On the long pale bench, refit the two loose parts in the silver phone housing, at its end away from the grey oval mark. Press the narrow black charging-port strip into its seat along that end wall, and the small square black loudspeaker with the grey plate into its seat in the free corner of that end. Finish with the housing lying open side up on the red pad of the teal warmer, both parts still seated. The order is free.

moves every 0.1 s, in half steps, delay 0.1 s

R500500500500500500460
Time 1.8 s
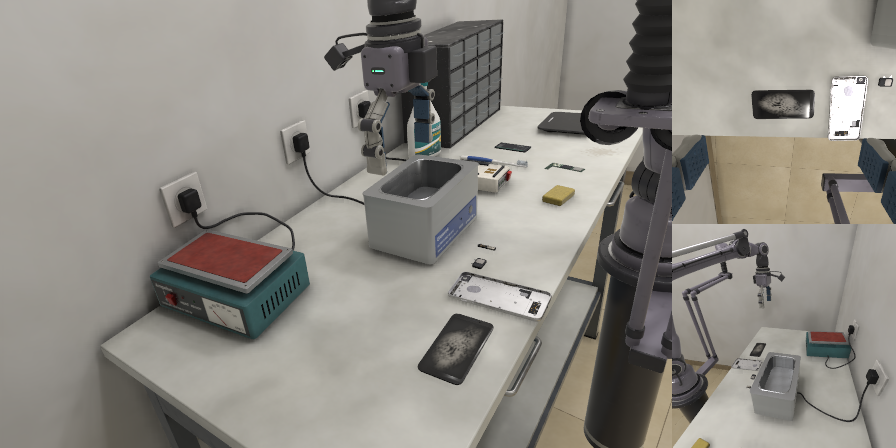C528 R515557400500600500561500579106

R507508506500506500460
R514520518500514500460
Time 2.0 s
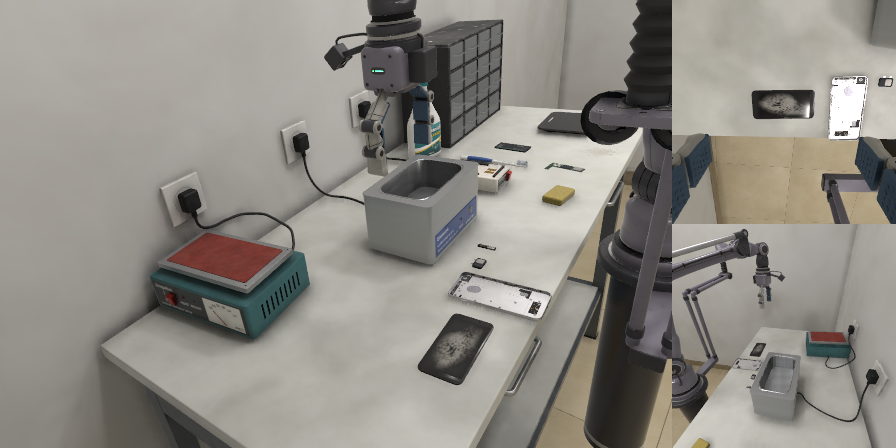C528 R516557400500600500561500579095

R527538534500528500460
R541554550500542500479
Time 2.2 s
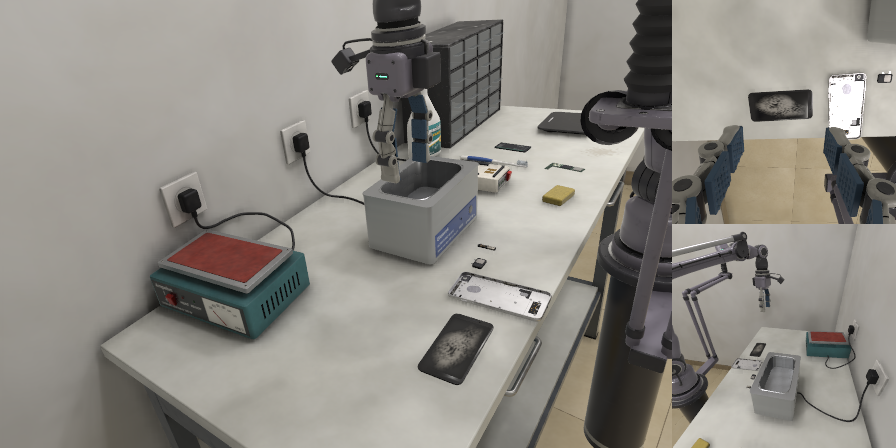C528 R517560403500600500567500575057

R551566560500548500500
R554572565500552500500
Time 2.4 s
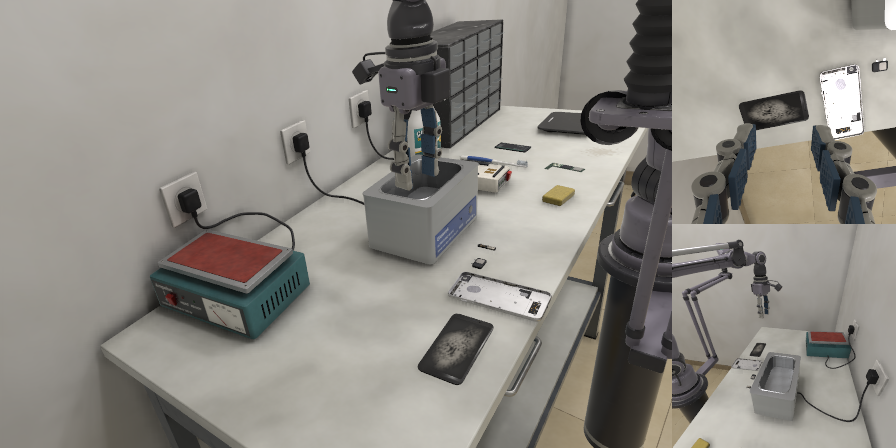C528 R522566409499600500578500562043

R555574566500554498500
R555574566500556498500
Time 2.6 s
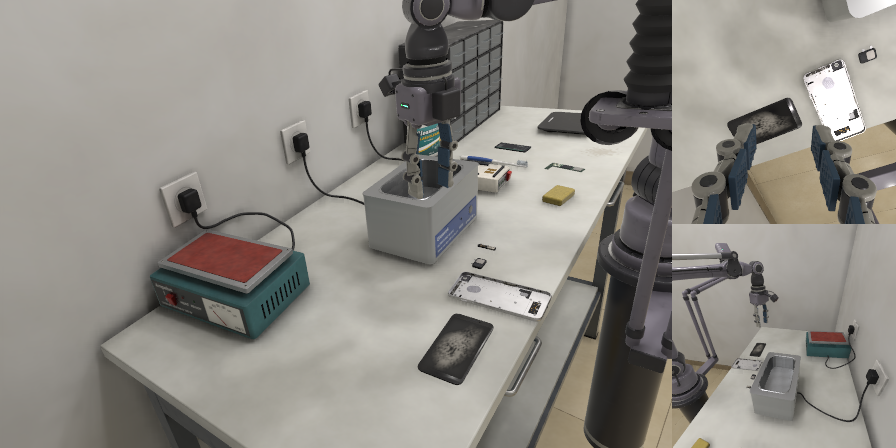C528 R528575416499600500589501545043

R555574566500556498500
R554572565500554500500
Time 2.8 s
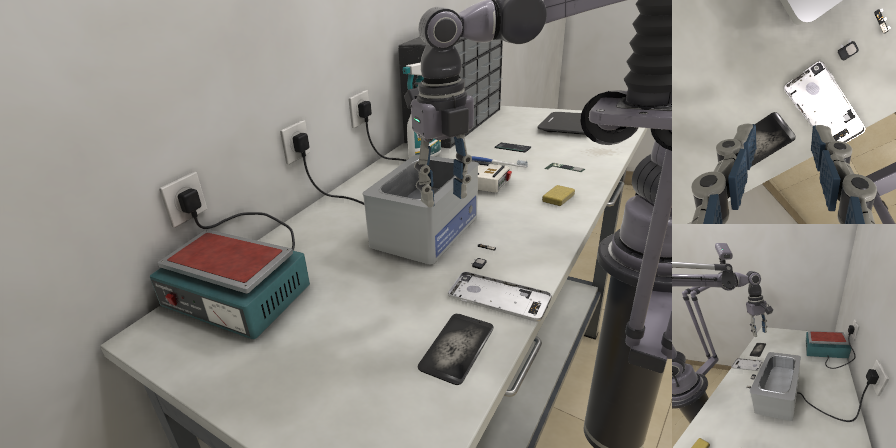C528 R534583423500600500597500525043

R554572565502554500500
R555572566502554499500
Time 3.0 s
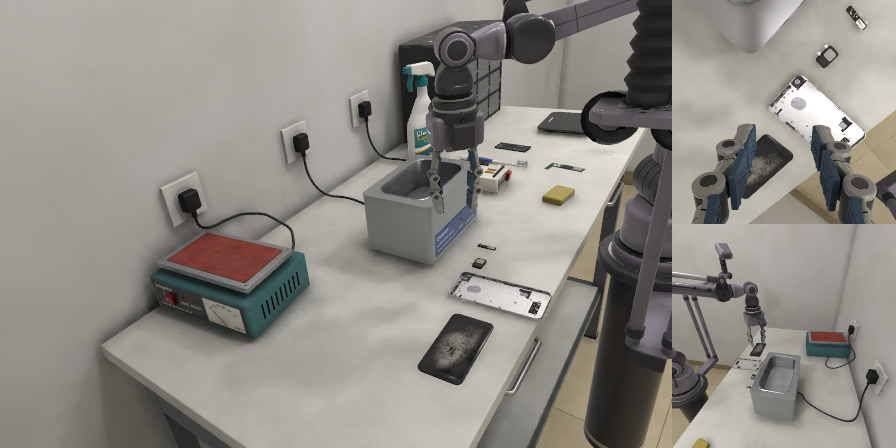C528 R540591431499600499600501505043

R555572566500554498500
R554574565500554498500
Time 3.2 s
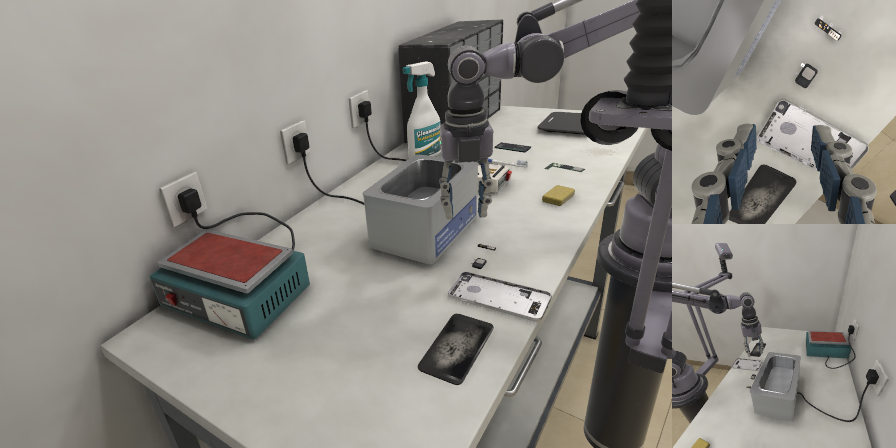C528 R546599438500600500599500484043

R552570563502552499500
R549564560502548500500
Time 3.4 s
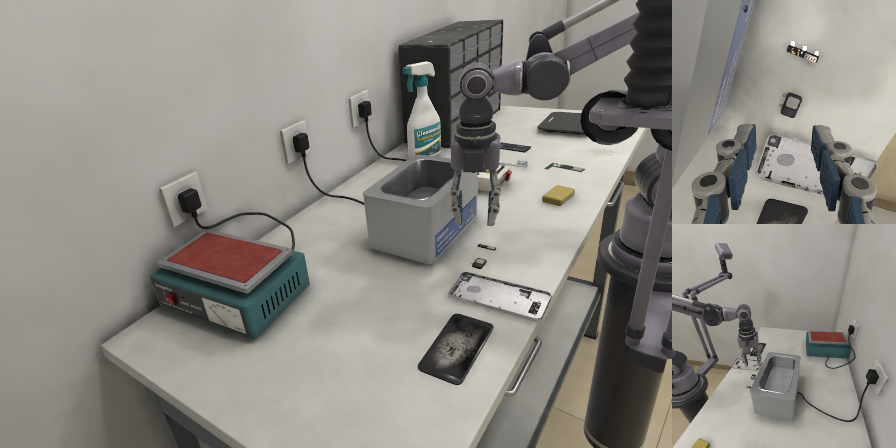C528 R552607445500600499593500464043

R540552547500540500500
R527536532500528498500
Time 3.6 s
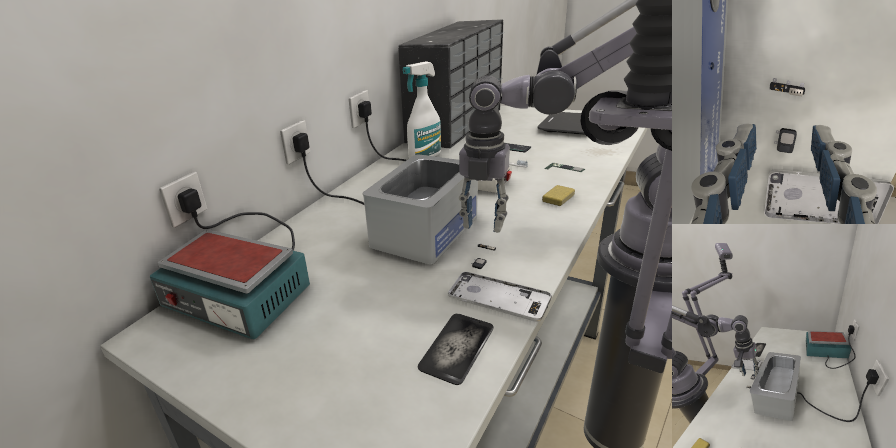C528 R557614451500600499586500449043

R514520518502514499500
R504506507502504500500
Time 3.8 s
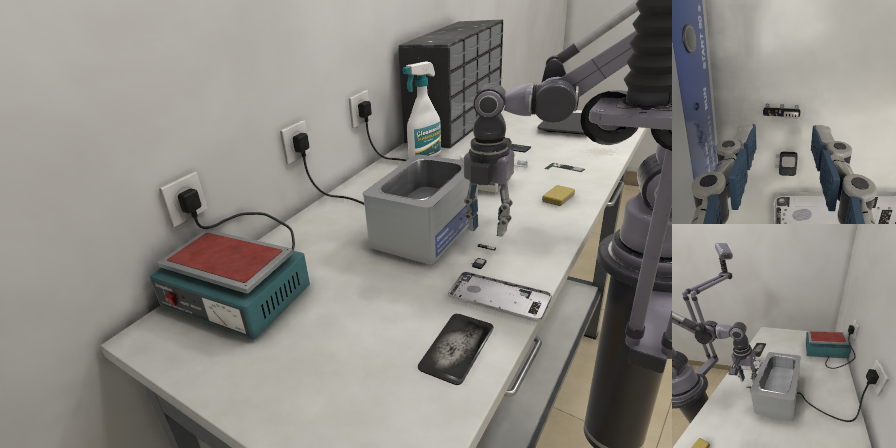C528 R559617454500600499581499441043

hold
R500500500
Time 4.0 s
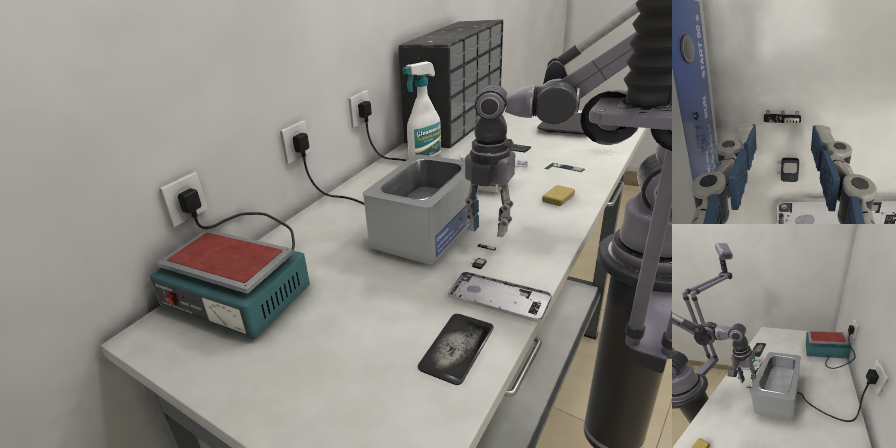C528 R560618455500600500580500440043

hold
R500508502
R501520504500502500500
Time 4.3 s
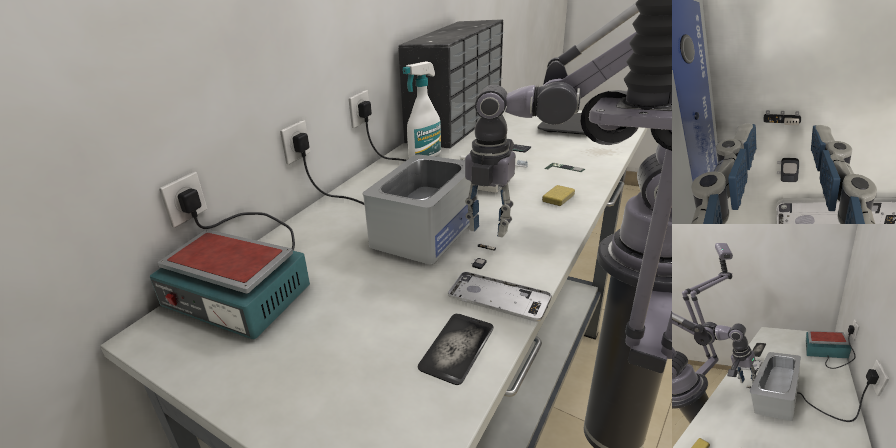C528 R560618455500600500580500440043

R504532507
R504538507
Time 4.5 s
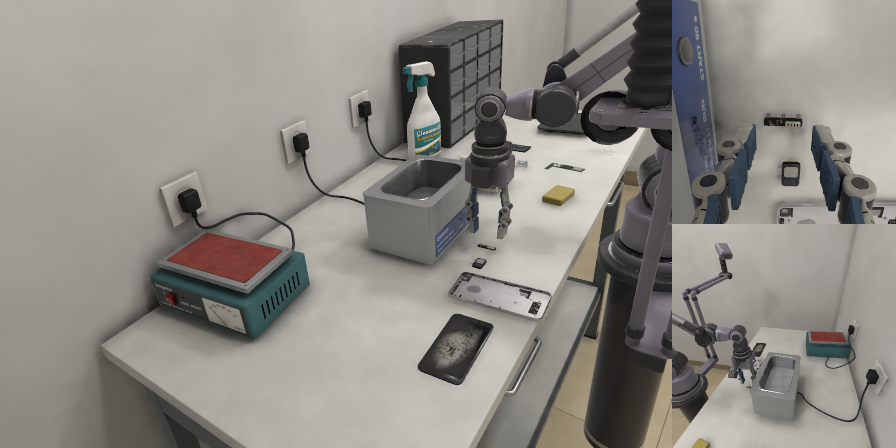C528 R560620455500600500580500440043

R503534505
R501522502
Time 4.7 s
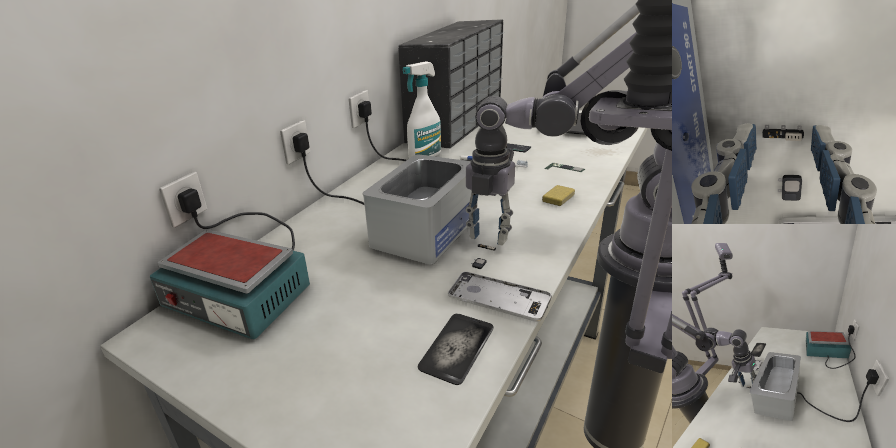C528 R560624456500600500580500440043

R502510500500502498500
R500504500
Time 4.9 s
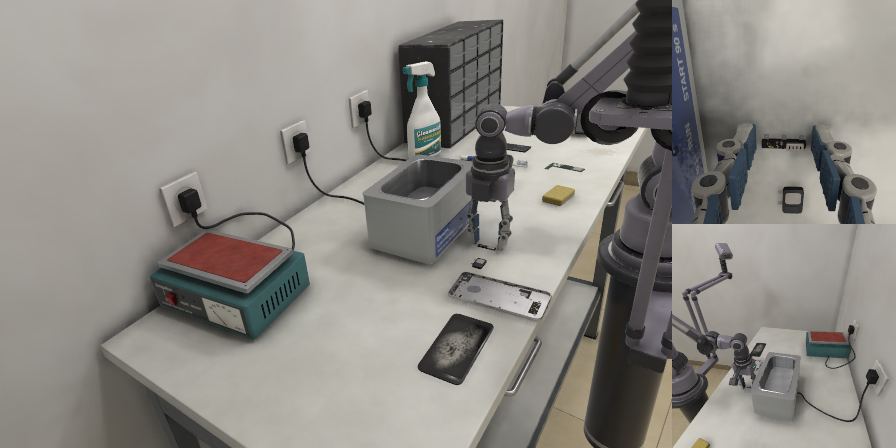C528 R560627456500600500580500440043

R500502500500500500500
hold
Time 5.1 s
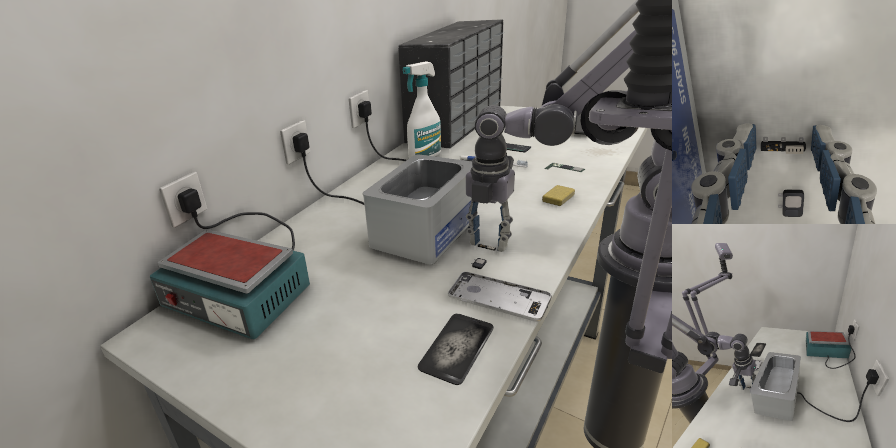C528 R560627457501600500579500439043

R500500500500500500491
hold
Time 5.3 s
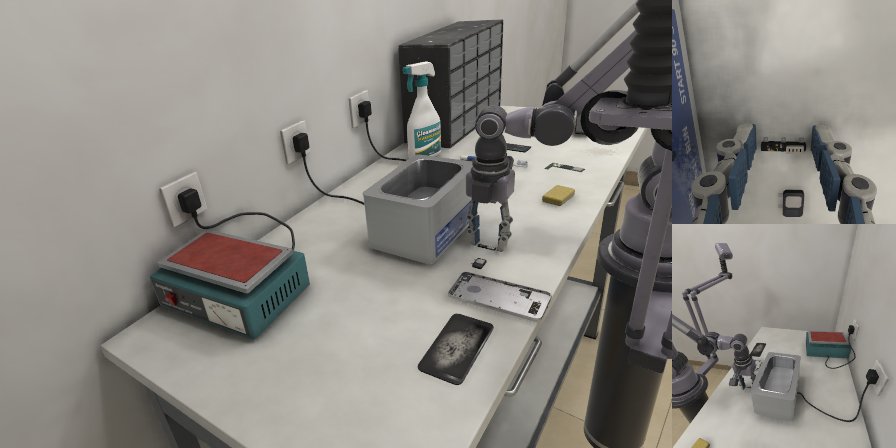C528 R561627457500600500579500439043

hold
hold
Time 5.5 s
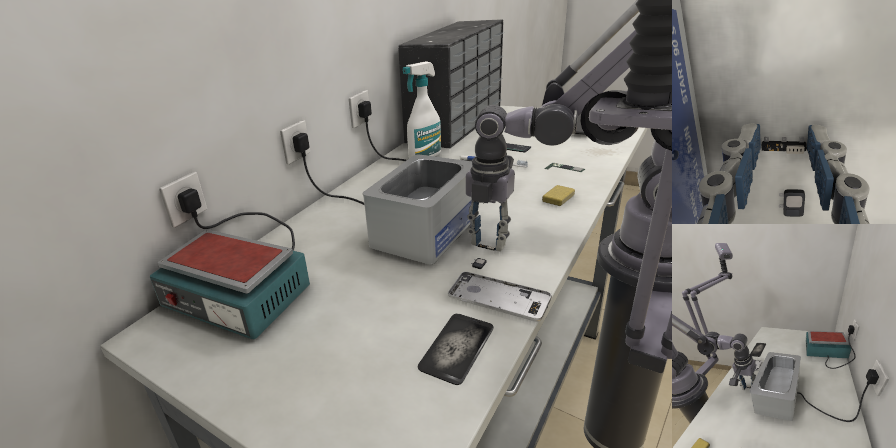C528 R560627457500600500579500439036

hold
R500492498500498500500
R500474494500494500500
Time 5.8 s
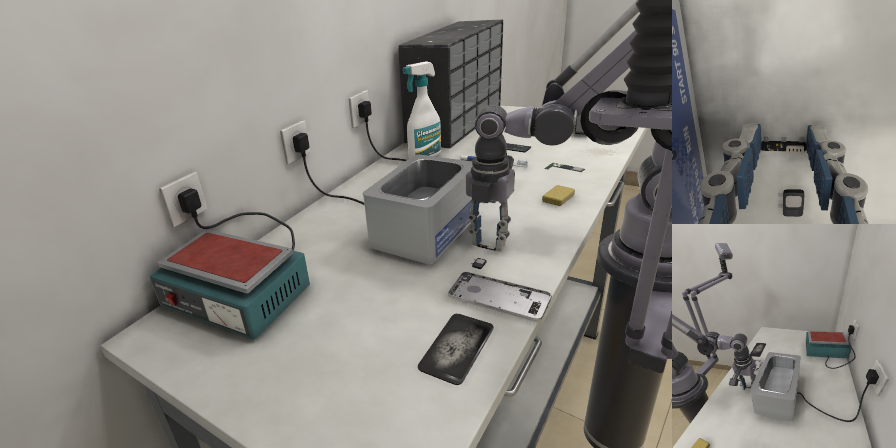C528 R560627457500600500579500439036

R502468476500478500500
R504476453501458502500
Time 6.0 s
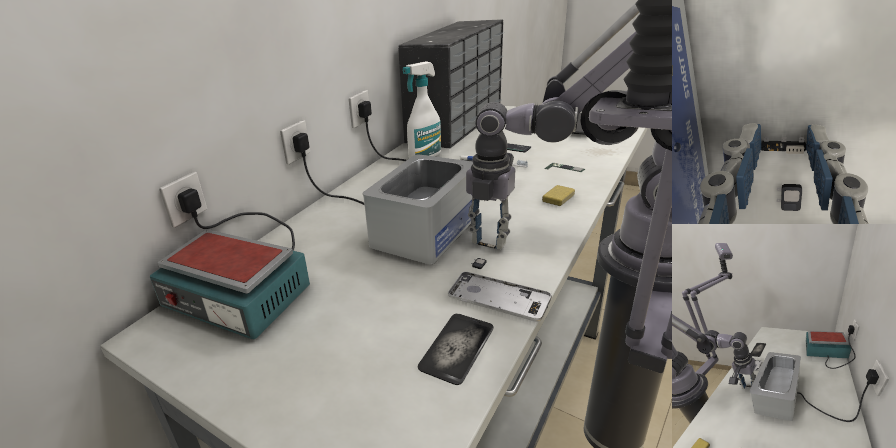C528 R560624456500600500581500441036

R505484431501436504500
R507490415500422506500
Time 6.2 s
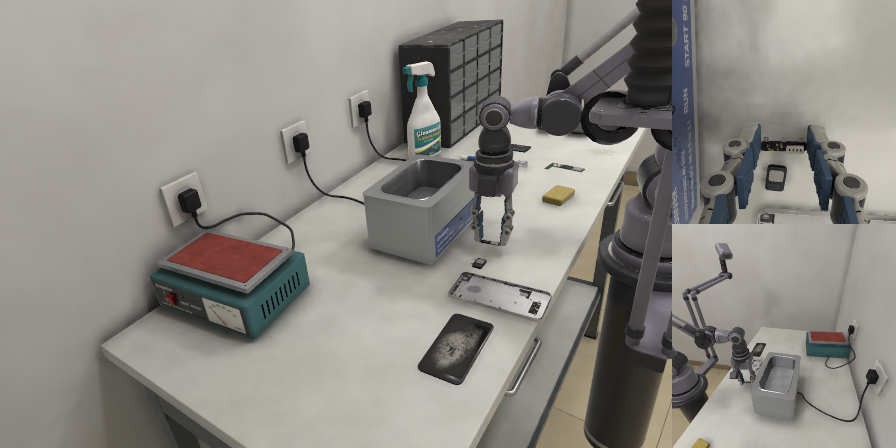C528 R561622451499600501588501453036

R509494407500414506500
R508496405499412506500
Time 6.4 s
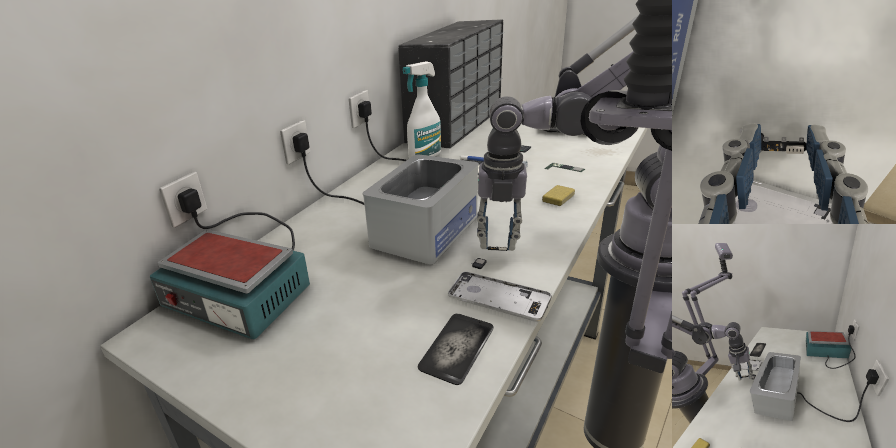C528 R562620442497600501598503481036

R508496405497414505500
R508496405496414507500
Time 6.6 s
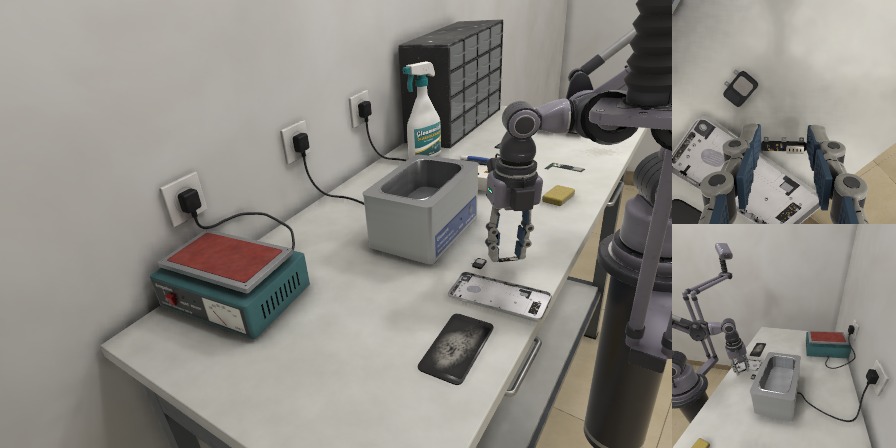C528 R563620432495600500599505514036

R509496407496414507500
R508494413495420505500
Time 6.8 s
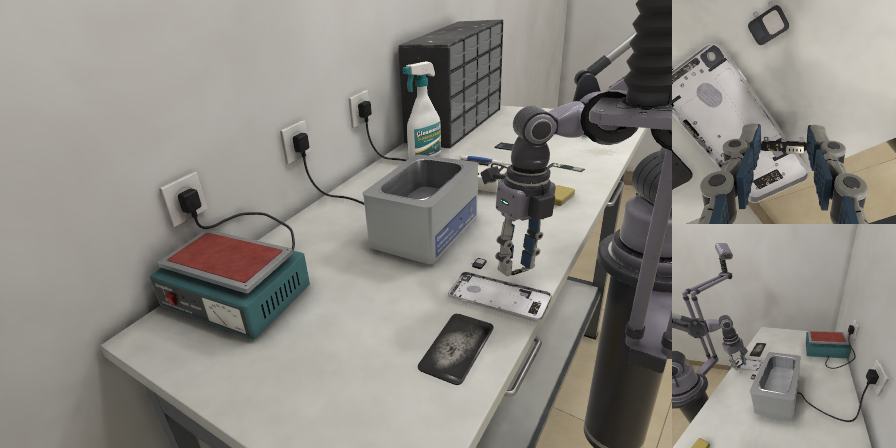C528 R564619421493600498589507544036

R506496429495436503500
R504498452496456501500
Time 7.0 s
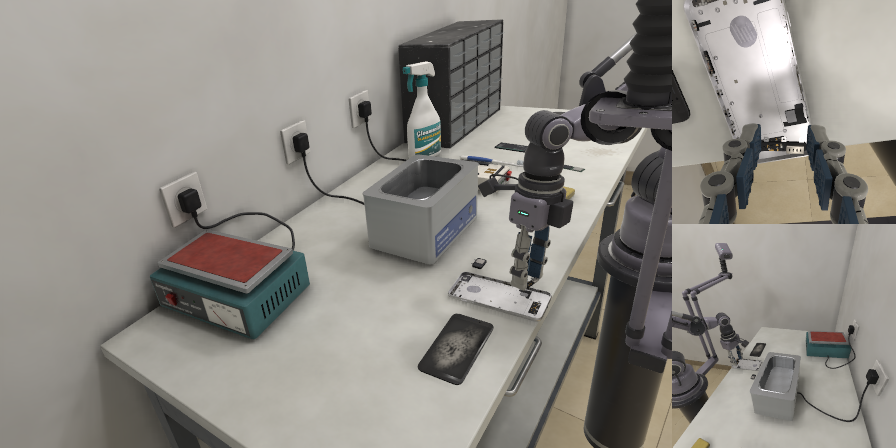C528 R565619412493600494572509569036

R503498472496476499500
R501498490498492500500
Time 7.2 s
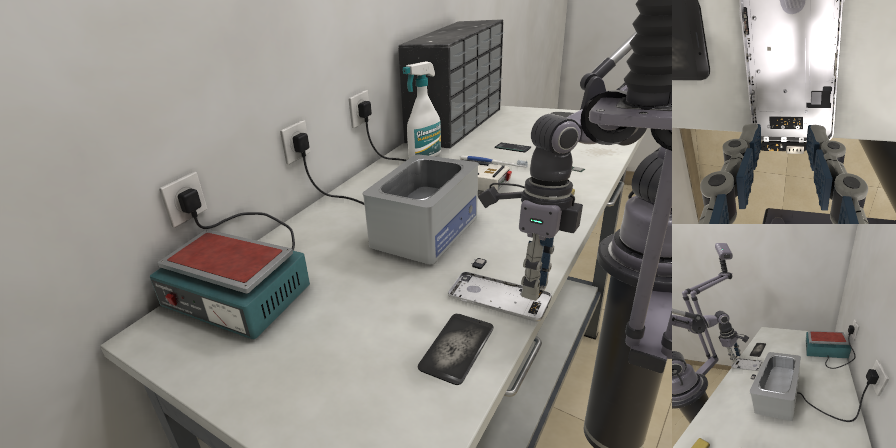C528 R565618406493599492558510581036

R499500498
hold
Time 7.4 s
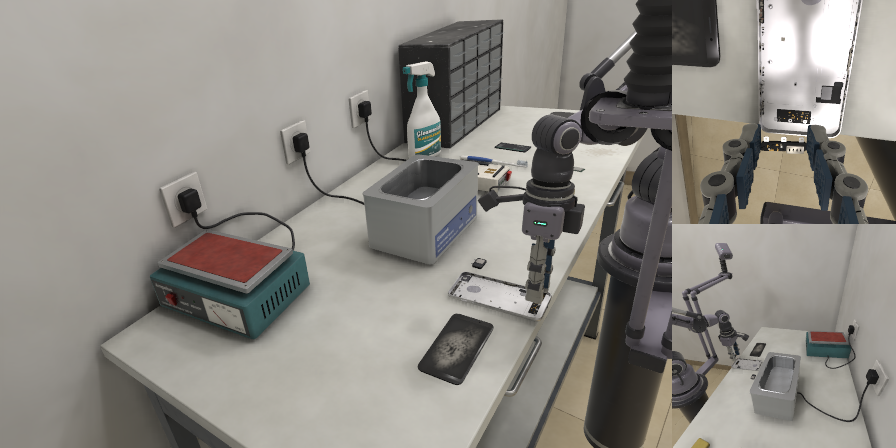C528 R566618405494599491555511583036

R500500500498500500500
R500508502
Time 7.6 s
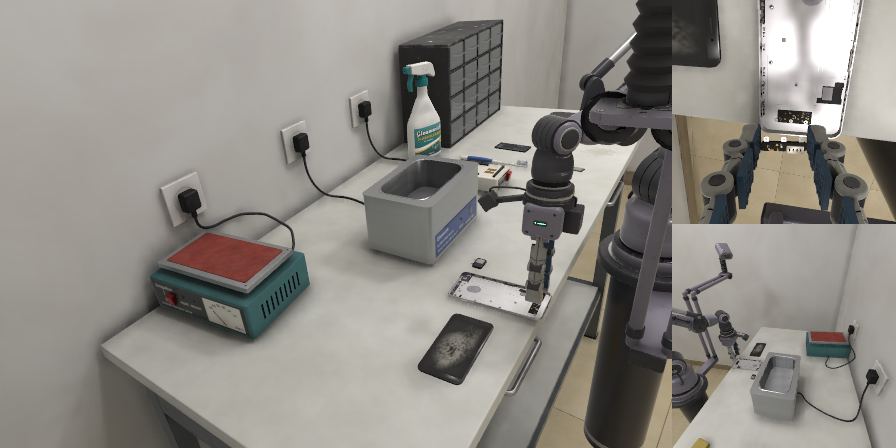C528 R565618405494599491555511583036

R501520502500502500500
R501528502500504502500
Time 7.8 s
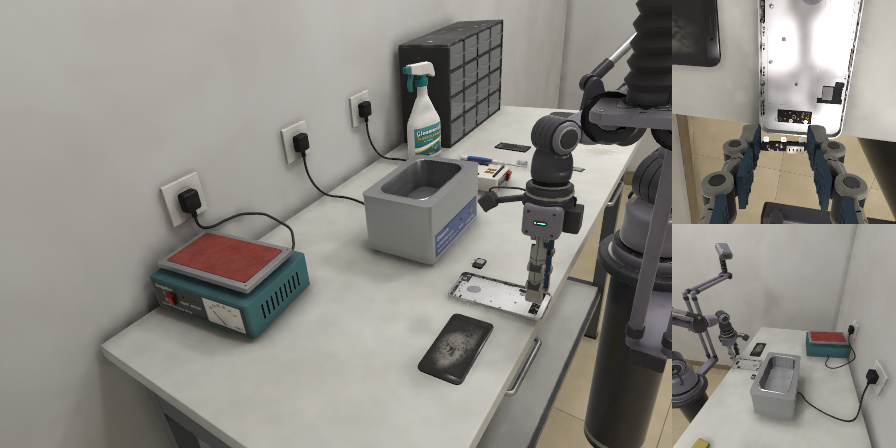C528 R565619405494599491555511583036

R501530502
R501522502
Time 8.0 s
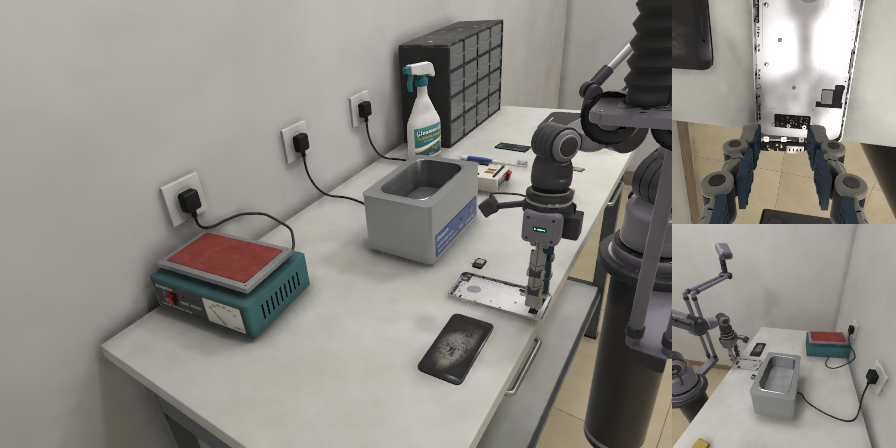C528 R566622405493599491556512582036

R500514502
hold
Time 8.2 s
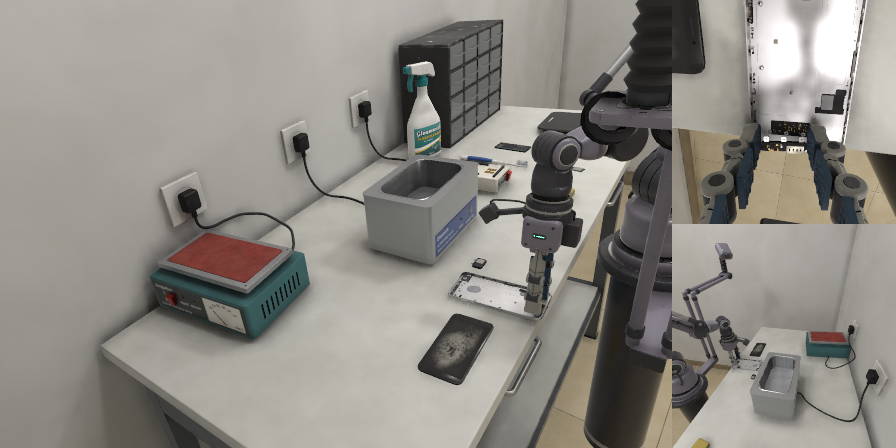C528 R566625405493599490557512582036

R500502500
hold
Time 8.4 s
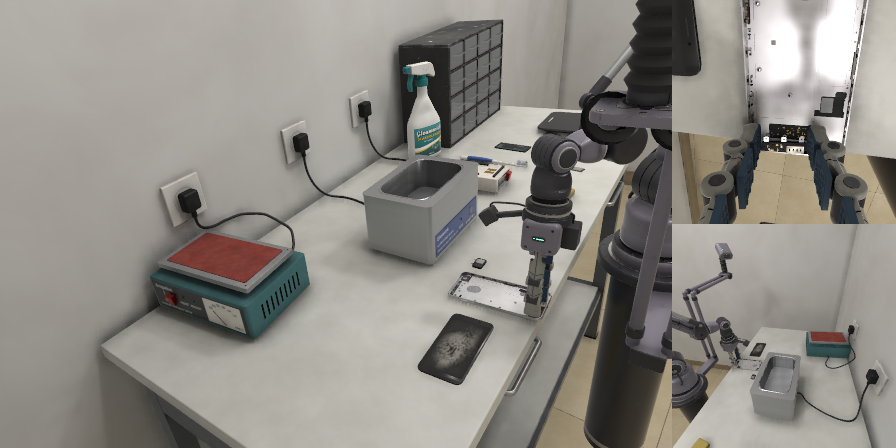C528 R566626405493599490557512582036

hold
R500500500500500500505
hold
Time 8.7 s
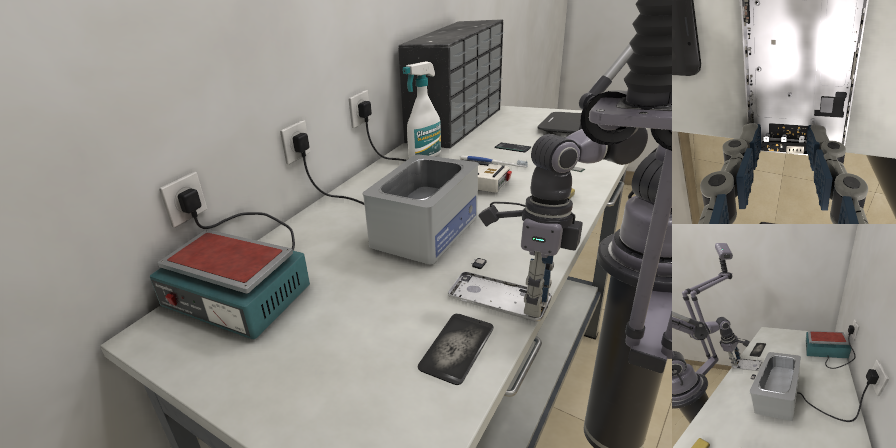C528 R566626405493599490557512582036

hold
hold
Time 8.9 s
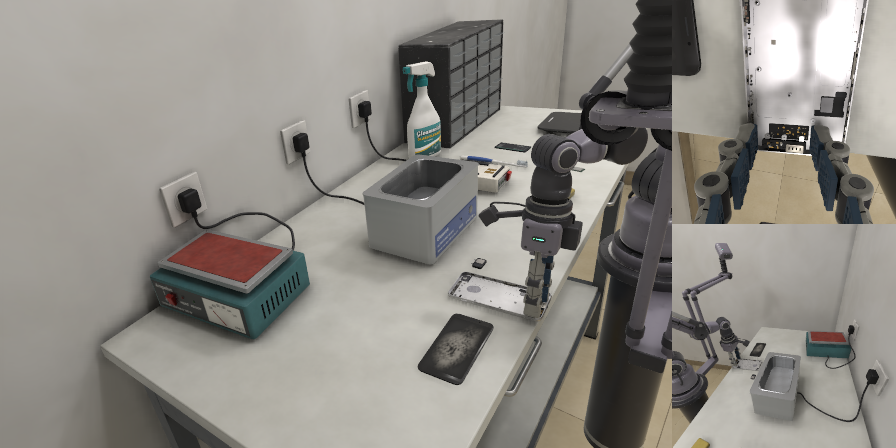C528 R566626405493599490557512582041

R500494500
R500488500500500498500
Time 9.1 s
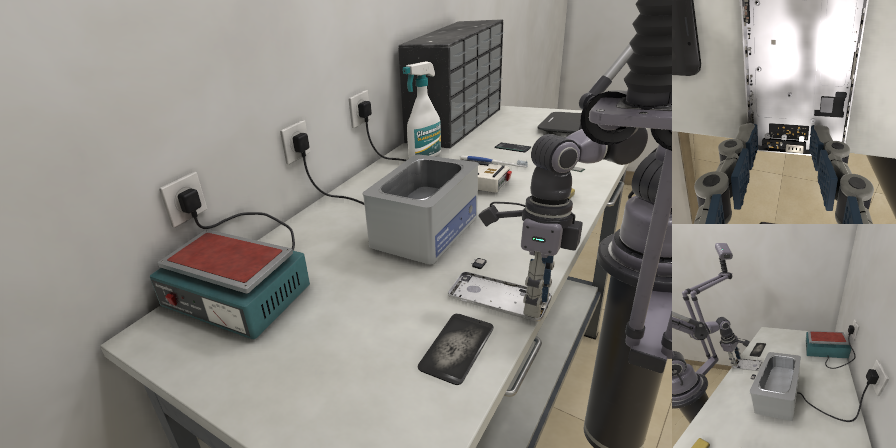C528 R566626405493599490557512582041

R502492500505500495500
R501498502510500492460
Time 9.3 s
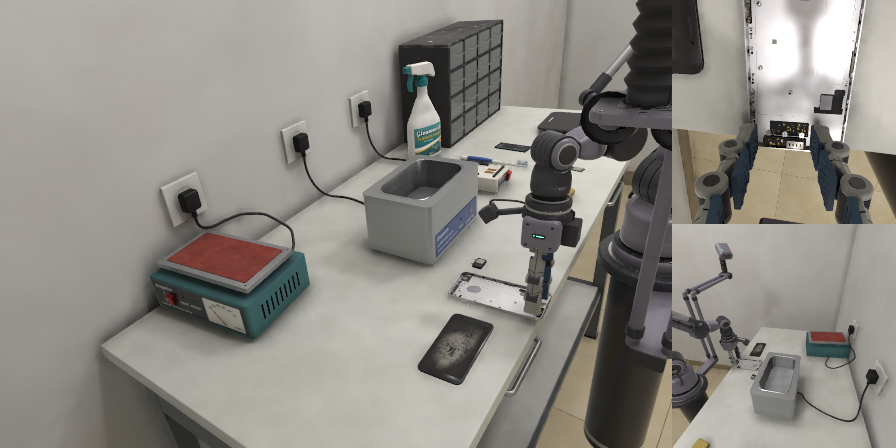C528 R566624405494599491557511582041

R501498504512500493500
R501498504512500493500
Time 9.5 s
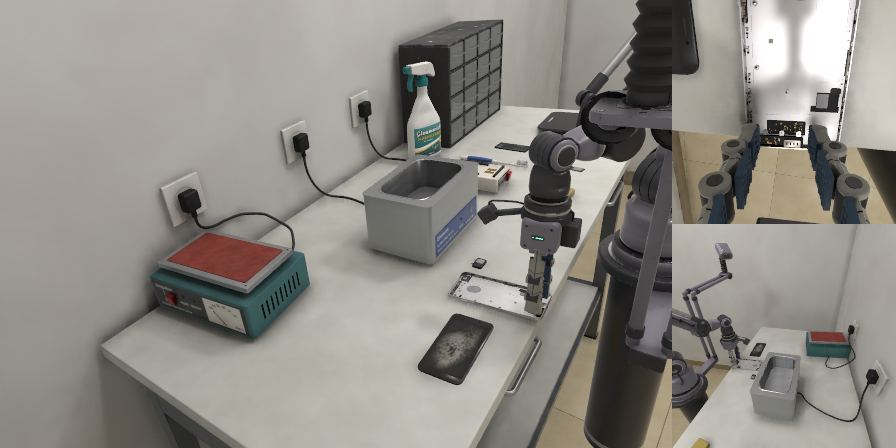C528 R566624406497600495557506582030

R501500502
hold
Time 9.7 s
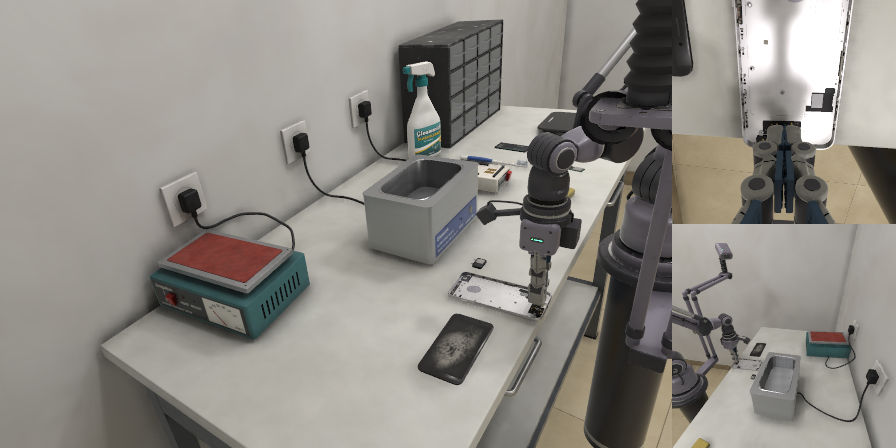C528 R566624406499600500557501582000

R502508500500500498500
R502514500
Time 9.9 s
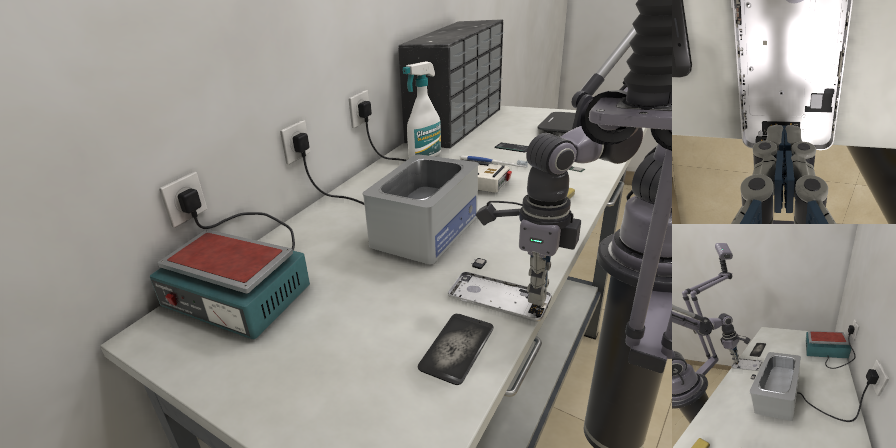C528 R566624406499600500557501582000

R500512500
R500508500
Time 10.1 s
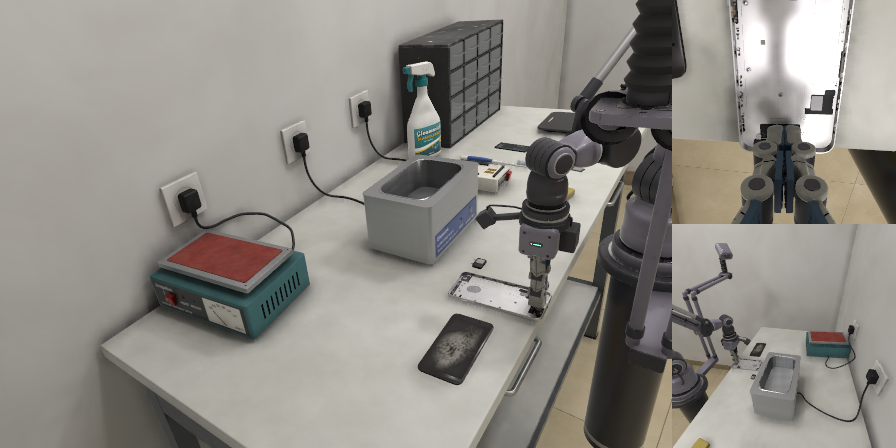C528 R566626406500600500557500582000

hold
hold
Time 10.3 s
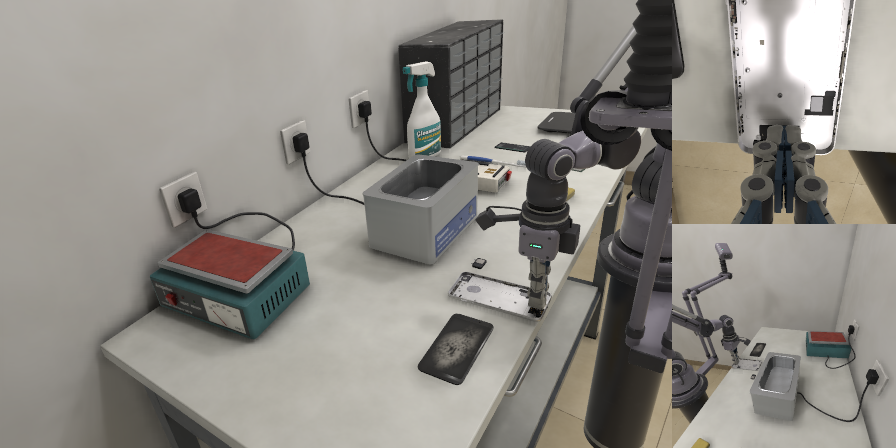C528 R566626406500600500557500582000

R497490505
R492476516
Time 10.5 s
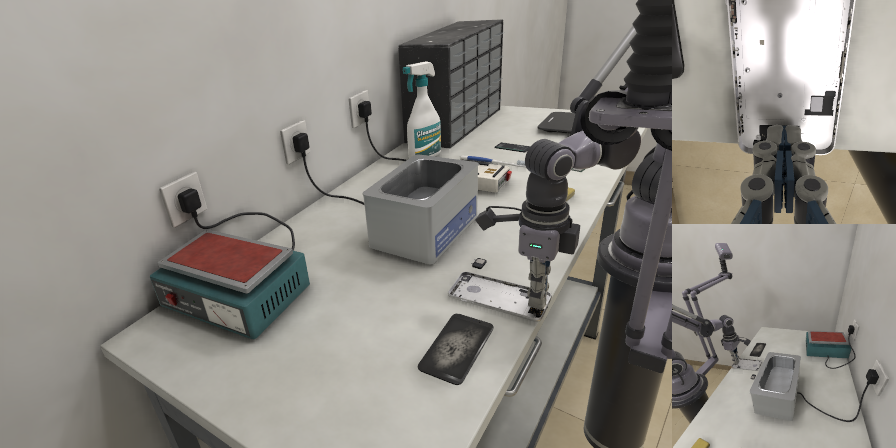C528 R566626406500600500557500582000

R481476543500502500500
R471486567500502500537
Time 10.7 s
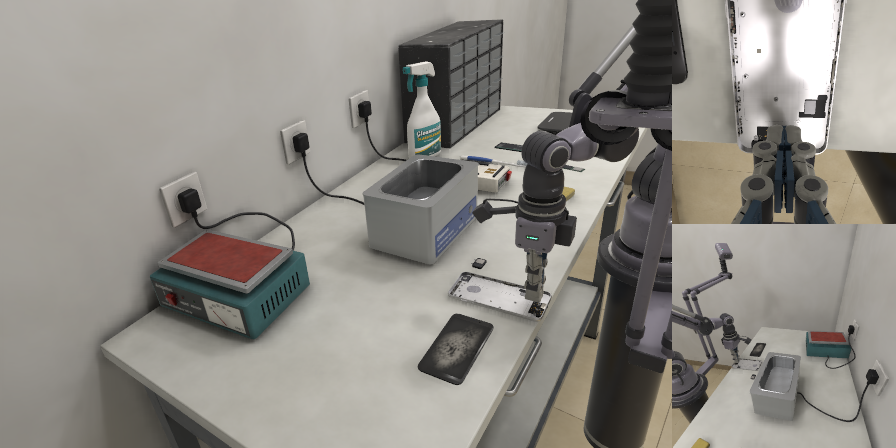C528 R565623409500600500557500582000

R462490585500502500500
R457490594500504500500
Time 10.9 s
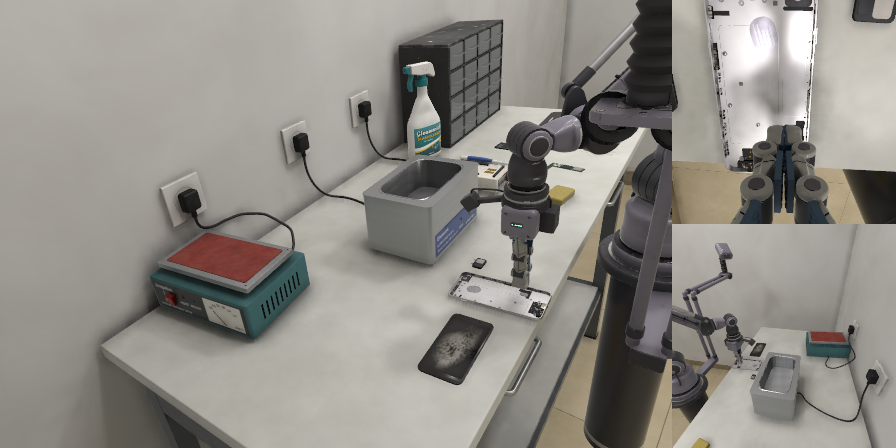C528 R561622417501600499558500582004

R459490595
R464492586502502500500
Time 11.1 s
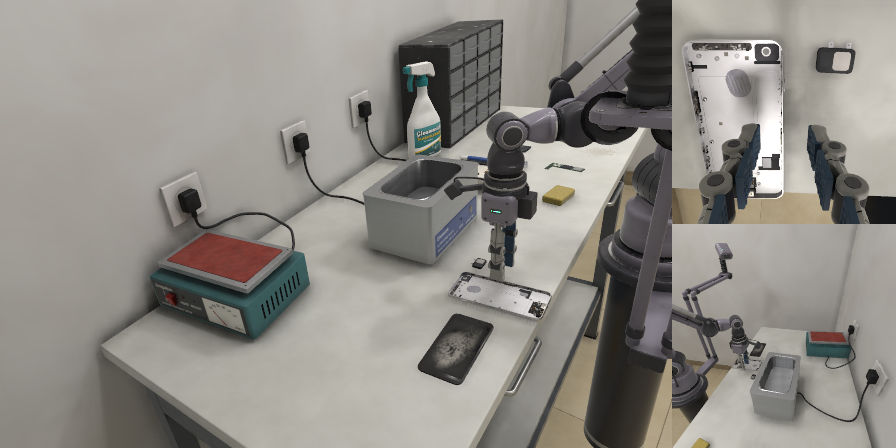C528 R557621428501600499559501581037

R472494563
R481496541
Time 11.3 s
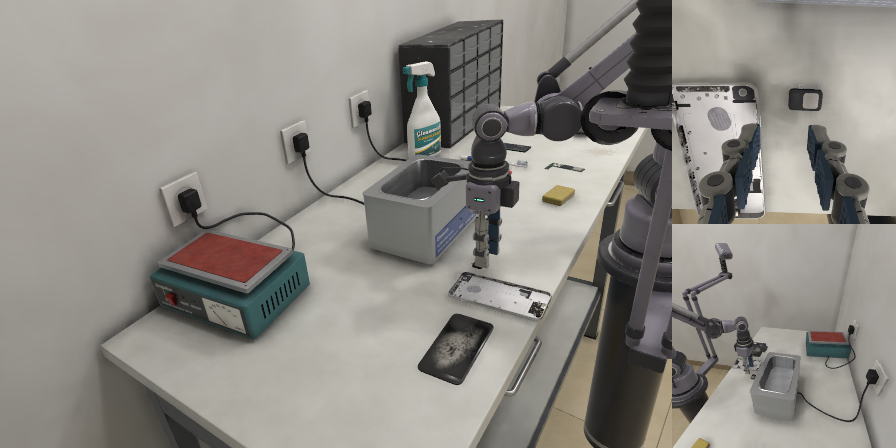C528 R553620436501600499560501580037

R491498520
hold
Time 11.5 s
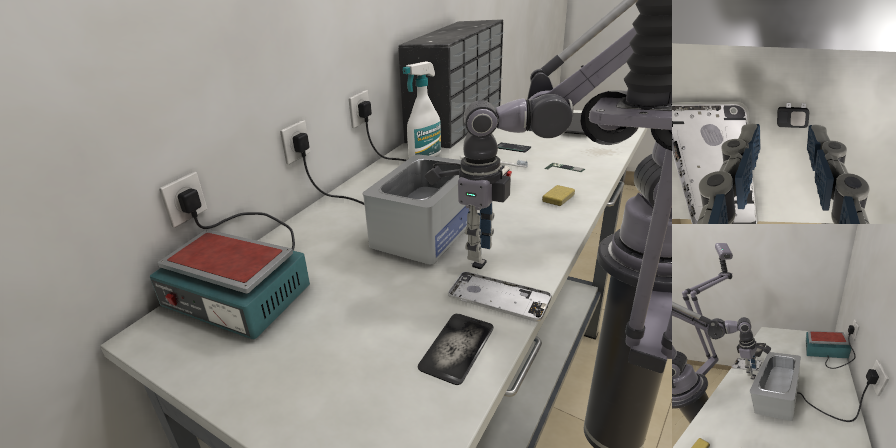C528 R551619440501600499560500580037

hold
hold
R503520505502502500500
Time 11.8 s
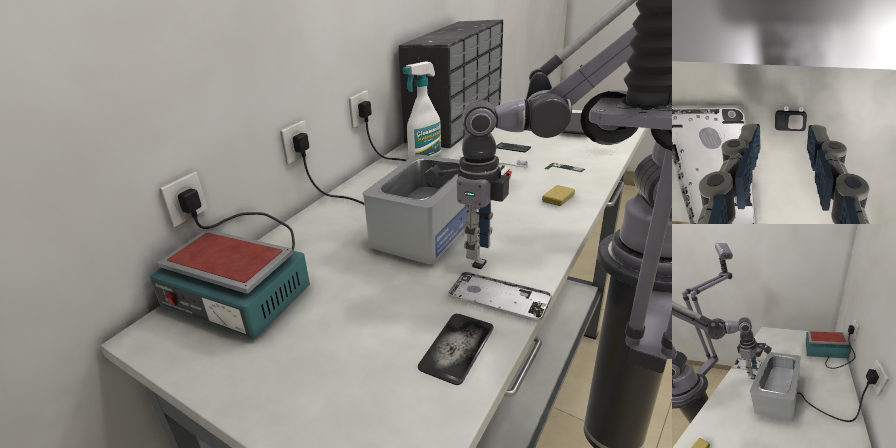C528 R551619440501600499560500580037

R504536509
R502536509500502502500
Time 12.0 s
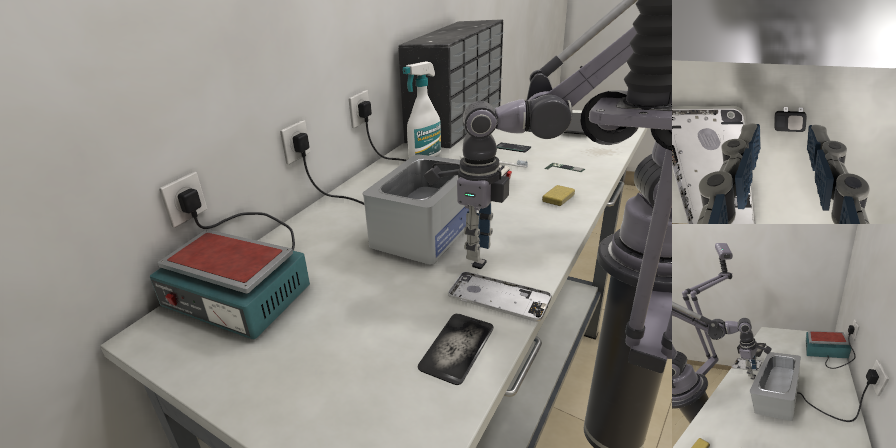C528 R552621440500600500560500580037

R501526504
hold
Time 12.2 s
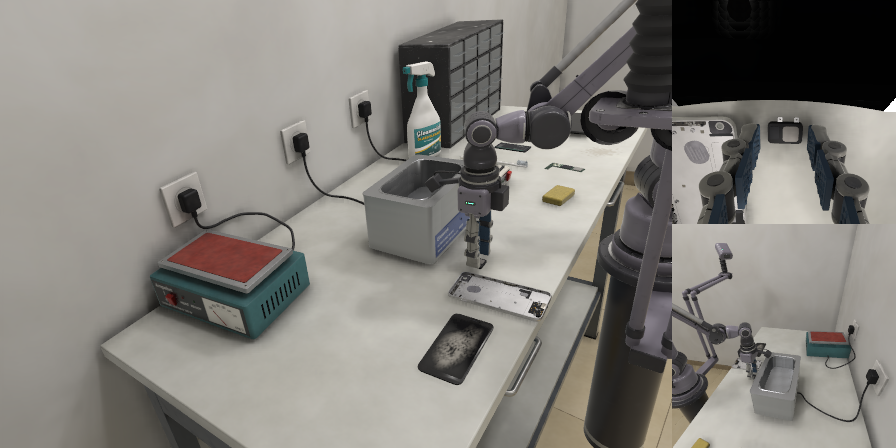C528 R552625442500600500561500580037

R500504500
hold
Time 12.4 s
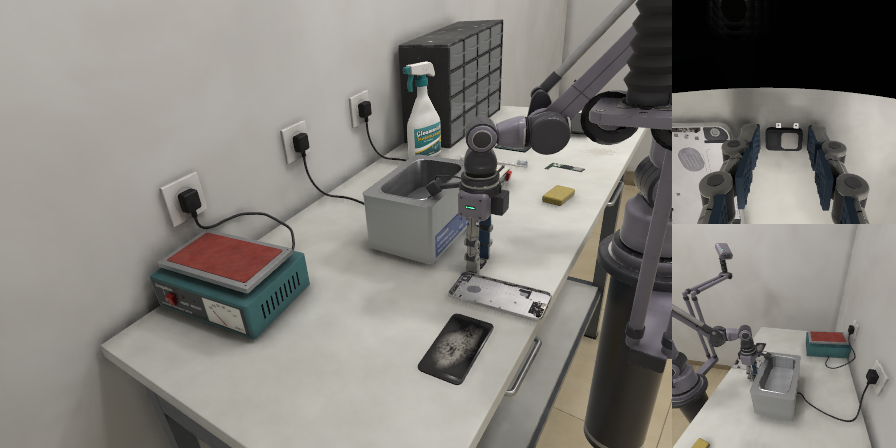C528 R552627442499600500561501579037

hold
R500500500500500500490
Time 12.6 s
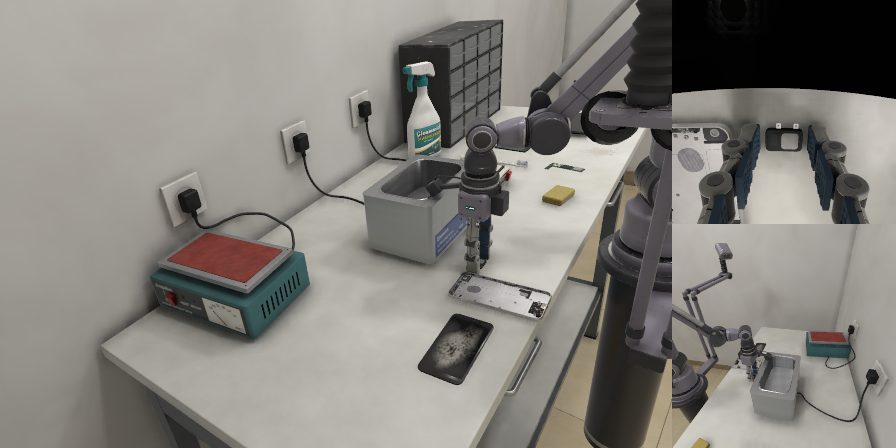C528 R552627442500600500561500579037

hold
hold
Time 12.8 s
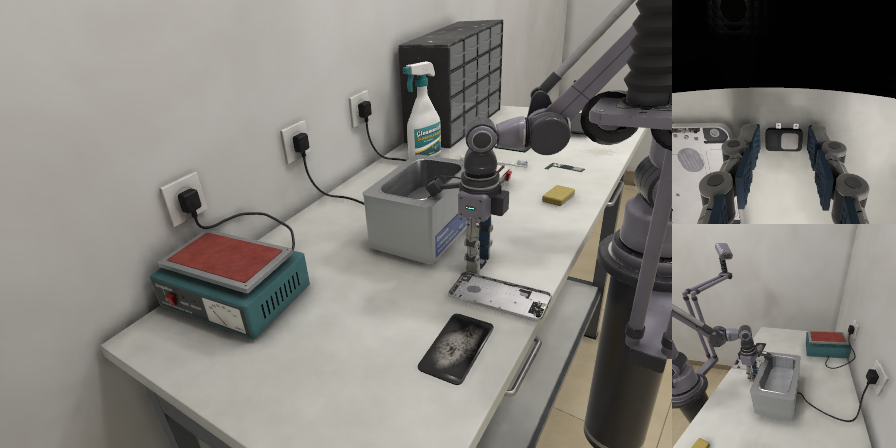C528 R552627442500600500561500579034

R500500498
R500496498
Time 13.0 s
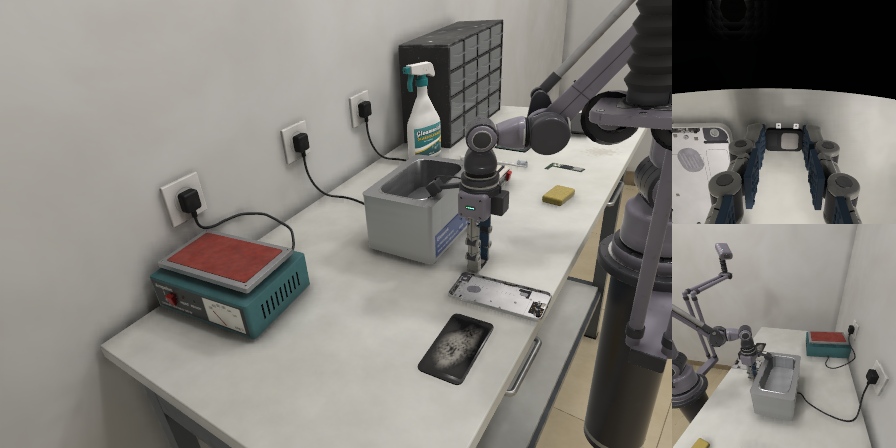C528 R552627442500600500561500579029

R500482498500496500500
R503470495500490500500
